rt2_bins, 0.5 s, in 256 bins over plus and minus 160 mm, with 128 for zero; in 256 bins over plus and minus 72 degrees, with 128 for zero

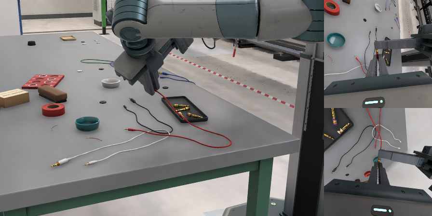R 661 122 124, 70 1 -72, 57 59 57, 5. L 648 165 106, -41 -57 -71, -78 -18 60, 7. Base. Camera 1053 1083 387, -40 -86 -32, -91 42 1

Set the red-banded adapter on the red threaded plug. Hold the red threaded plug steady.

0 127 128 128 128 128 128 199 128 128 128 128 128 128 255 128 128 128
